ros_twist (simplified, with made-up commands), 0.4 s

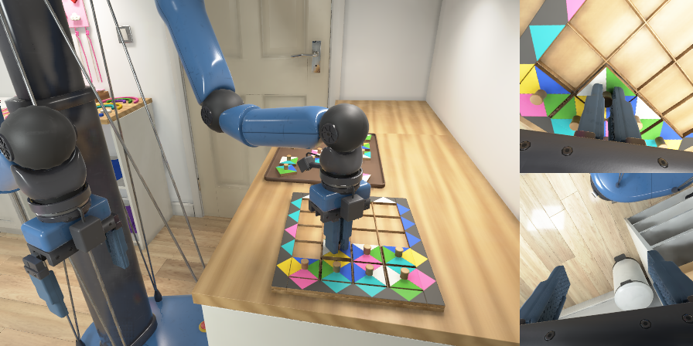R 258 -239 84, 0 0 -100, 0 100 0, 94. L 536 61 34, 0 0 -100, 61 79 0, 12. Base. Camera 672 -436 430, -46 77 -44, 87 48 -5

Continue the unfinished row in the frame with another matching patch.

right_twist: {linear: {x: 0.000, y: 0.000, z: 0.000}, angular: {x: 0.00, y: 0.00, z: 0.00}}
right_gripper: {position: 0.094}
left_twist: {linear: {x: 0.000, y: 0.000, z: -0.011}, angular: {x: 0.00, y: 0.00, z: 0.00}}
left_gripper: {position: 0.033}
cmd_vel: {linear: {x: 0.000, y: 0.000}, angular: {z: 0.000}}
